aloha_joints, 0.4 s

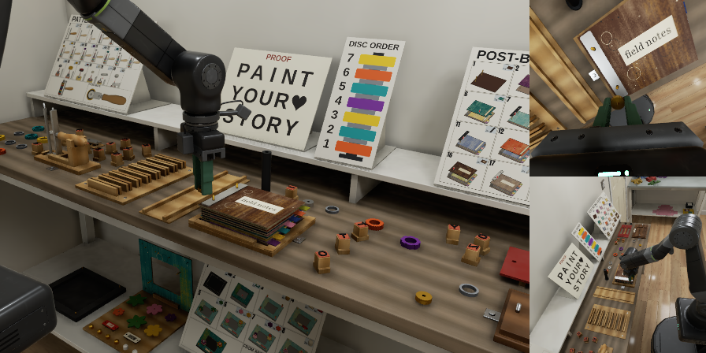R joints 17 36 93 0 51 -166, 481 -198 88, 0 0 -100, -52 -85 0, 23. Torso joints 458. Base. Camera -243 -716 462, 82 43 -37, 47 -88 2
[0.297, 0.622, 1.628, -0.004, 0.887, -2.890, 0.21, 0.458, 0.000, 0.000, 0.000]

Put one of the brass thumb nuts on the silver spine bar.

[0.299, 0.636, 1.631, -0.004, 0.872, -2.892, 0.00, 0.458, 0.000, 0.000, 0.000]
